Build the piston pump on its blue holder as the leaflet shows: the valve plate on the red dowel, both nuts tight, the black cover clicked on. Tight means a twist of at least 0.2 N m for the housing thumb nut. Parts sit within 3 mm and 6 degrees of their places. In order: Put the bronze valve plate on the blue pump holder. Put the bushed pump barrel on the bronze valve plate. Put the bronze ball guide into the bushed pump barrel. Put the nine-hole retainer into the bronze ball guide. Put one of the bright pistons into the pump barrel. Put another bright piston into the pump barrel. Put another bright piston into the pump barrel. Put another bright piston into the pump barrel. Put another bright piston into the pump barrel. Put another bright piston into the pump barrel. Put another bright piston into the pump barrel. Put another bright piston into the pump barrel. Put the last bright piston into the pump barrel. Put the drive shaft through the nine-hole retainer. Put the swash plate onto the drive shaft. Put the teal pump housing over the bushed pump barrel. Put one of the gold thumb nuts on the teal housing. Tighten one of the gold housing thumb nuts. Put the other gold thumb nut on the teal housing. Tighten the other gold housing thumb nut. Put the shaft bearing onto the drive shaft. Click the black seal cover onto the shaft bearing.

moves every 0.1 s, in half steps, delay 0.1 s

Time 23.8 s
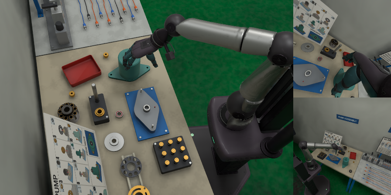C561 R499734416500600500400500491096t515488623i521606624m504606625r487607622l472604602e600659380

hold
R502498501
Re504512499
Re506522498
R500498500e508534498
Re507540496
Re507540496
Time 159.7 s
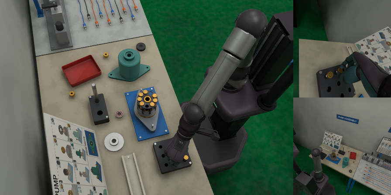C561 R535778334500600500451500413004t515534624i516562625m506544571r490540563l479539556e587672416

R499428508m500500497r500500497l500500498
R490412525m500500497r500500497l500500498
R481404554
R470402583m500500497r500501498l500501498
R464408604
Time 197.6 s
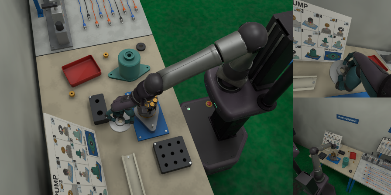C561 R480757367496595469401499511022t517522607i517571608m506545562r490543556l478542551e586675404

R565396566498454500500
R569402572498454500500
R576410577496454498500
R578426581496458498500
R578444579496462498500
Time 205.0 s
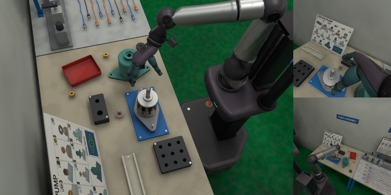C561 R503732401517592466408502462096t515488623i524606624m506605625r490541566l479539560e606669433

R494488523500496502500t500515502i500485501m500488500
R484492548505488508500t500513501i500487500m500488500
R476500569507480513500m500495500
R470510585510472517500i500497500m500495500
R468516589512466519500m500499500
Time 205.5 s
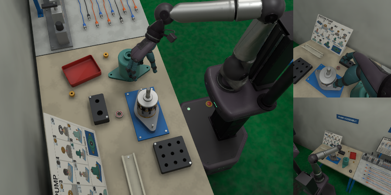C561 R501731407515594468410500457072t515504626i524590625m506592625r490541566l479539560e603669431

R468522589514462519500t500502501i500495501m500493500l500501499e425508469
R468526589516460519500t500502500i500499500m500498500
R470530585516460519500t500508500i500497500m500497500r500500499
R472532583516460517500t500515499i499494500m500496499r500500497l501500497
R472536583516460517500t500498500i500502500m500501500r500500501l501499501
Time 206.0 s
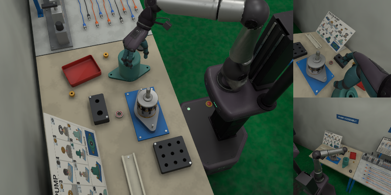C561 R494736425509598481425495434065t515507625i524586625m506587625r490541565l478540559e589670426

R472540583517460514500
R472546581517460512500l500500502
R475550579517462510500
R478552566513468509500
R485550552511476507500
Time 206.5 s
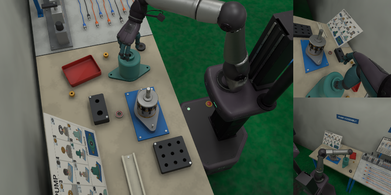C561 R488745443503600495447497415068t515506625i524588625m506588625r490541566l479539560e572675427

R491544533
R496534518
R499520508
R500510504
hold
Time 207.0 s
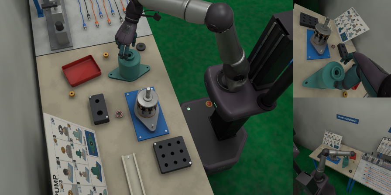C561 R485753450500600499456500410068t515505625i524588625m506588625r490541566l479539560e564679429

hold
hold
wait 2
R504512500e495504492
R504526500500498502500
R504536500
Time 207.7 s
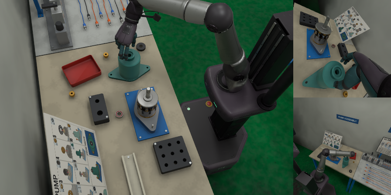C561 R485754450500600500456500410068t515505625i524588625m506588625r490541566l479539560e564679429

R504534500
R504522500
hold
hold
Rt500503500i500495500m500495500
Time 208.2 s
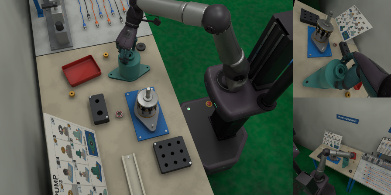C561 R486760450500600500457500410068t515505625i524588625m506588625r490541566l479539560e562680428

hold
Ri500495500m500495500
Rt500503500i500495500m500495500
Ri500495500m500495500
Rt500503500i500495500m500495500
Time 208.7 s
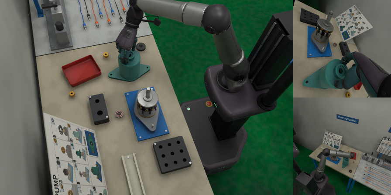C561 R486760450500600500457500410059t515508625i524582625m506582625r490541566l479539560e562680429

Rt500503500i500495500m500495500
Rt500503500i500495500m500495500
Rt500504500i500499500m501500500
R502500502t500504500i500501500
Rt500505500i500501500
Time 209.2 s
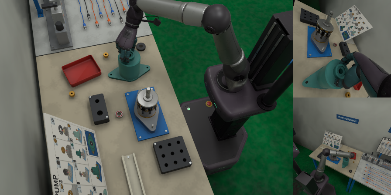C561 R486760450500600500457500410048t515514625i524576626m506577626r490541566l479539560e562680428

Rt500505500
Rt500505500
Rt501515497i499492499m499492498r500500498l500500499
Rt502530492i498484497m499484496r500500497l500500497
Rt504541485i498477495m499478493
Rr500500497l501500497
Rt504542484i497477494m500478492r500500497
Rl501501498
Rr499500497l500500498
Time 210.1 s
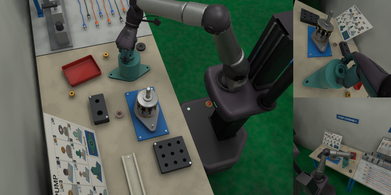C561 R486760450500600500457499410042t515519625i524575625m507576625r491541561l479539555e562680429

hold
Rt505542484r500500497l500500498
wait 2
R502494500r500501498l500501498
R502492500
R502488500
R502482500r499501499l500501499
R502478500
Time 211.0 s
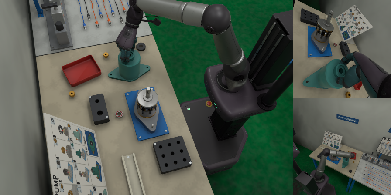C561 R486760450500600500457500410042t515519625i524575625m507576625r490541556l478541551e562680429

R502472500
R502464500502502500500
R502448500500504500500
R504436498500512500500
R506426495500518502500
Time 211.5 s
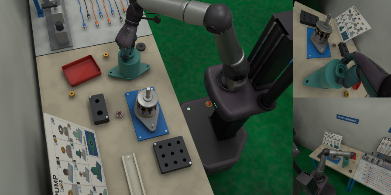C561 R486756450500600500456500410042t516519625i524575625m507575625r490542556l478542551e564679428

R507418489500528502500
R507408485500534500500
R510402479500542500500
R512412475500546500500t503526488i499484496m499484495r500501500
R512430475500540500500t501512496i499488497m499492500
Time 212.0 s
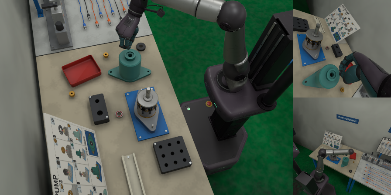C561 R487739448500600500439500420000t518551614i522559622m506556618r490542556l478542551e575674427

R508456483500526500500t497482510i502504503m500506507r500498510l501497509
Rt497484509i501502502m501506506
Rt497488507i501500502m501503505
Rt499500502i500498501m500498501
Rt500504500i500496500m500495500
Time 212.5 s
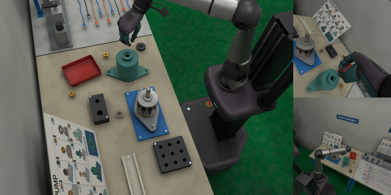C561 R488730444500600500426500433006t515538624i523561625m506558625r490540565l479538559e584671426

R502504502t500489500i500506500m500509500
R499518506500496500500t500476500i500519500m500521500
R495540511500490500500t500466500i500528500m500526500
R488570517500480500500i500522500m500523500
R484594522500474500500m500514500
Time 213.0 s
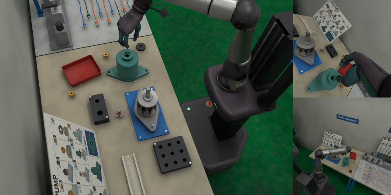C561 R487732445500600500427500431042t515519625i523576626m506574625r490540566l479538559e583672426

R484602522500472500500
R486592519498476500500t500499500
R491568515498482500500
R495546511
hold
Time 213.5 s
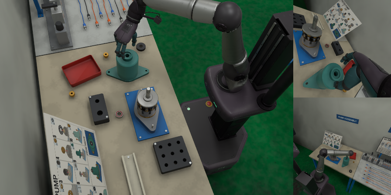C561 R484751449500600500440500420068t515505624i523588626m506588625r490540566l479538560e569676428

R500510502
hold
hold
hold
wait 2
R502512500
